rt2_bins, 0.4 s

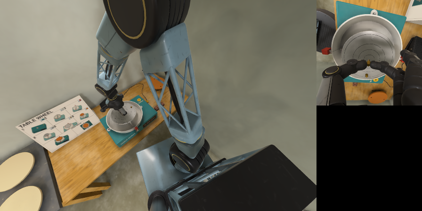R 519 265 957, 8 1 -100, 90 43 8, 6, tips 0 -18 157, 30 95 176, 0 12 159, -30 95 176. Camera 7 175 1626, 54 -23 -81, -40 -92 0

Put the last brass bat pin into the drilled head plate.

0 120 165 117 125 144 141 255 128 128 128 128 128 128 128 128 128 128 128 128
